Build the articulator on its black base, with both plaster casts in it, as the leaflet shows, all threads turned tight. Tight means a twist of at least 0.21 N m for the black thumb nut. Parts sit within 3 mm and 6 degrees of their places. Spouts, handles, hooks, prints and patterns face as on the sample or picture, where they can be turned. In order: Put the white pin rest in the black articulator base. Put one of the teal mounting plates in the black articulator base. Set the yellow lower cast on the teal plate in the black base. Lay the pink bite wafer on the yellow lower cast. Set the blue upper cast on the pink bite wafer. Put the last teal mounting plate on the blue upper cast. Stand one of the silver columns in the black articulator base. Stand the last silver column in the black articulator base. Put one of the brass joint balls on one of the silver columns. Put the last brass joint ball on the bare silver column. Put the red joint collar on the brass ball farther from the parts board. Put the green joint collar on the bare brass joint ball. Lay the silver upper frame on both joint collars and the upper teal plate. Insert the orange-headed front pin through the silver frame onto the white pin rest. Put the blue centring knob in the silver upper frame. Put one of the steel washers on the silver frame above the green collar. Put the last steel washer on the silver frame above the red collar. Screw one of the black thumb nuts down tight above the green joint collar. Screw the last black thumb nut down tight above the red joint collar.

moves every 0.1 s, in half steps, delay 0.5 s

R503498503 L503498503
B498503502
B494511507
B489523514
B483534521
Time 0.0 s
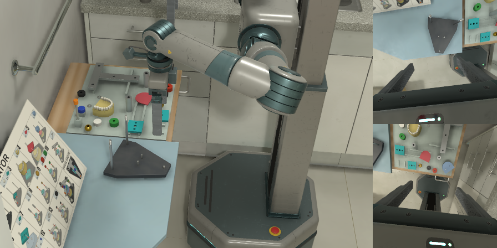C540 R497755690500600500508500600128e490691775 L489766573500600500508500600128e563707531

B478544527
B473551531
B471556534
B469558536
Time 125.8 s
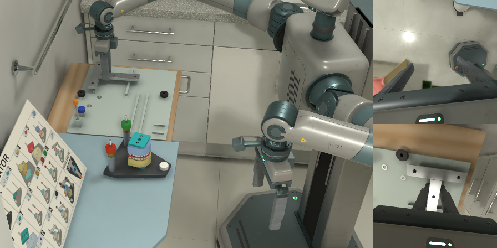C540 R437824701500600500509500600031e507750749 L555766492500600500482500598128e638708470

R534444380498506499500e465468436
R534446380500506500500e463464426
R536450378500508500500
R534452377500508500500
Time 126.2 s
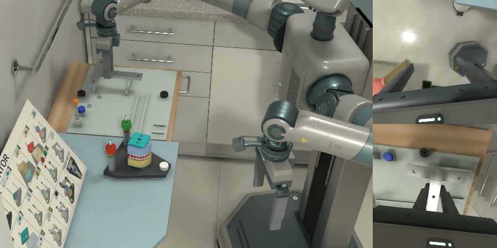C540 R441811685499600500513500599031e504745745 L555766492500600500482500598128e638708470

R536454375498508499500
R536456375498506499500
R536458375499506502500
R536460375499506502500e475470400
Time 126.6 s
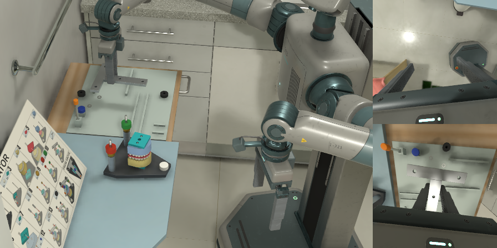C540 R447802665500600500517500598031e498740734 L555766492500600500482500598128e638708470

R537462376499508502500e479470398
R536464375498508499500e483472394
R537468374498508499500e487476389
R537472374500506500500
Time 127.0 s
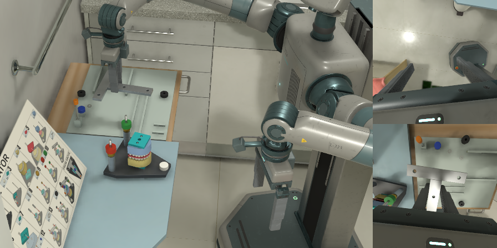C540 R452795643500600500522500598031e493735720 L555766492500600500482500598128e638708471

R537476374499506502500
R536482375499506502500
R532492388499506502500
R528502406499506502500
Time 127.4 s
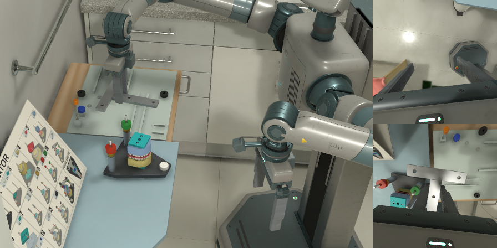C540 R458789622500600500526500596031e489730703 L556766492500600500482500598128e638708470

R520514436
R514518462
R507514485
R503506497
